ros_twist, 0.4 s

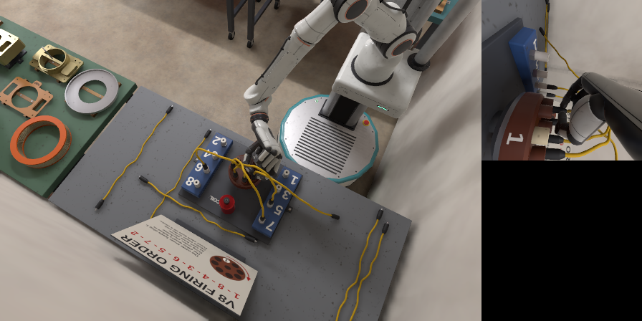R 701 -211 144, 92 -7 -38, 17 96 24, 0, tips 21 52 154, 26 81 156, 9 64 88, -15 61 79, -32 59 72. Base. Camera 1005 -85 1129, -32 -18 -93, -48 88 -1

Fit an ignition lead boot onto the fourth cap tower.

twist: {linear: {x: -0.002, y: 0.004, z: 0.025}, angular: {x: 0.00, y: 0.00, z: 0.00}}
gripper: {position: 0.000}
thumb: {thumb_x: 0.000, thumb_y: 0.000, thumb_z: 0.000}
index: {index_x: 0.000, index_y: 0.000, index_z: 0.000}
middle: {middle_x: 0.000, middle_y: 0.000, middle_z: 0.000}
ring: {ring_x: 0.000, ring_y: 0.000, ring_z: 0.000}
little: {little_x: 0.000, little_y: 0.000, little_z: 0.000}
cmd_vel: {linear: {x: 0.000, y: 0.000}, angular: {z: 0.000}}
